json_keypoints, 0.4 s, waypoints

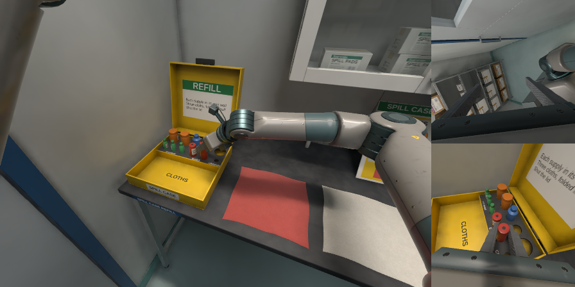R 699 29 89, 54 47 -70, 66 -75 0, 28. L 48 291 666, -63 24 -73, 63 -39 -67, 128. Base. Head -2 36. Camera 142 -3 512, 81 -3 -59, -4 -100 0
{"right": {"points": [634.8, -27.5, 172.5, 683.7, 46.7, 88.6, 715.1, 10.8, 88.6]}, "left": {"points": [124.3, 261.5, 754.3, 94.9, 261.8, 616.4, 1.7, 319.6, 715.8]}, "base": [0.0, 0.0, 0.000], "head": [-0.036, 0.629]}

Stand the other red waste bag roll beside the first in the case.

{"right": {"points": [634.7, -27.5, 160.5, 684.8, 45.5, 76.6, 714.0, 12.0, 76.6]}, "left": {"points": [124.6, 261.0, 754.3, 95.2, 261.2, 616.4, 2.0, 319.0, 715.8]}, "base": [0.2, -0.2, 0.001]}
